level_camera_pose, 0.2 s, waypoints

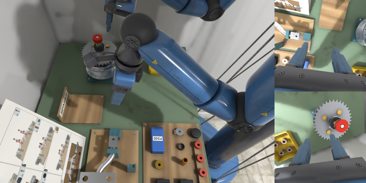R -58 445 574, -18 98 -2, -97 -17 15, 48. L -44 465 315, -25 97 0, 1 0 100, 60. Base. Camera 676, 3 83 56, 100 -4 0
R485611394482598498403483515048 L489616329475597500501500600060 B500500500

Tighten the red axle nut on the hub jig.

R495611395477597497404477515048
